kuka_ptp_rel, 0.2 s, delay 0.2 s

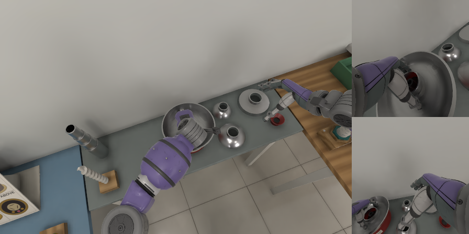R joints 126 50 -71 90 -101 58 -111, 670 -149 268, 14 63 -76, 98 -22 0, 96, tips 15 -12 123, 21 106 124, 4 106 125, -13 107 122. L joints 124 25 -90 74 58 -68 59, 703 92 97, 0 0 -100, -100 -7 0, 88, tips 15 5 124, 23 -98 125, 6 -98 125, -10 -40 64. Torso joints 283. Base. Camera 377 139 825, 47 -1 -88, -16 -98 -8

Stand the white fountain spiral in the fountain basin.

L: PTP_REL {A1 1.80, A2 1.12, A3 1.48, A4 1.60, A5 1.02, A6 -2.33, A7 -0.46}
L: GRIP(79.8)
L: SET_thumb({thumb_x -0.1, thumb_y -6.0, thumb_z 0.1})
L: SET_index({index_x 0.1, index_y 5.3, index_z 0.0})
L: SET_middle({middle_x 0.0, middle_y 6.1, middle_z 0.0})
